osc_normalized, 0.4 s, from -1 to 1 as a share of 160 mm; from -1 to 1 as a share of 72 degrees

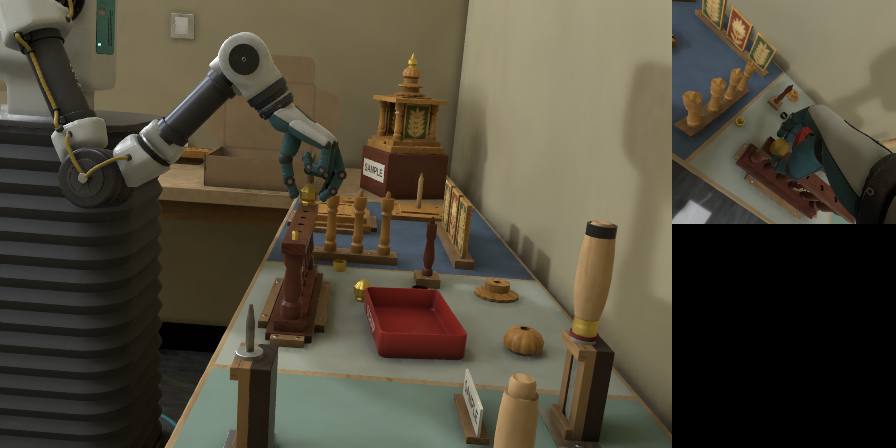R 499 -252 934, 0 1 -100, 99 15 0, 31, tips 14 24 124, 24 70 125, 6 70 126, -10 40 64, -21 39 58. Base. Camera 568 -1233 1117, -2 97 -23, 100 4 7

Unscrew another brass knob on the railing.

[0.000, 0.005, 0.003, 0.001, -0.004, -0.515, 0.54, 0.005, 0.022, 0.000, 0.000, -0.025, 0.000, 0.000, -0.038, 0.000, 0.000, -0.001, 0.007, 0.000, 0.000, 0.000, 0.000, 0.000, 0.000]
